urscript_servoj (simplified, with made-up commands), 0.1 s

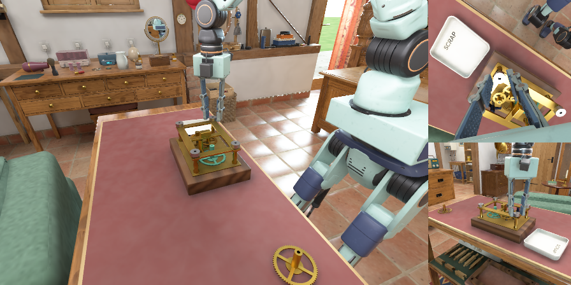R joints 4 32 -33 105 23 50 84, 447 -235 135, 0 1 -100, -73 68 1, 34. Torso joints 375. Base. Camera 673 398 428, -29 -81 -52, -94 35 -1
servoj([0.0667, 0.5643, -0.5816, 1.8318, 0.4087, 0.8693, 1.4700])
rq_move(193)
set_torso([0.375])
set_base([0.000, 0.000, 0.0000])

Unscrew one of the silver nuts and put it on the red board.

servoj([-0.0211, 0.6058, -0.7037, 1.8242, 0.4967, 0.9052, 1.9172])
set_base([0.000, 0.000, 0.0003])
